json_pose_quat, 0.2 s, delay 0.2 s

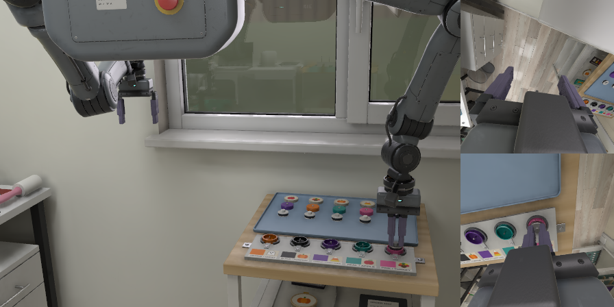R 249 -485 41, 0 0 -100, -16 -99 0, 11. L 599 229 264, 0 0 -100, 0 -100 0, 94. Base. Camera -943 -260 586, 95 13 -27, 12 -99 -4
{"right": {"position": [0.249, -0.485, 0.041], "rotation": [0.001, -0.997, 0.079, -0.002], "gripper": 0.011}, "left": {"position": [0.599, 0.229, 0.264], "rotation": [0.000, -1.000, 0.000, 0.000], "gripper": 0.094}, "base": [0.000, 0.000, 0.000]}

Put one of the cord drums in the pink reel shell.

{"right": {"position": [0.250, -0.485, 0.035], "rotation": [0.001, -0.997, 0.075, -0.002], "gripper": 0.023}}
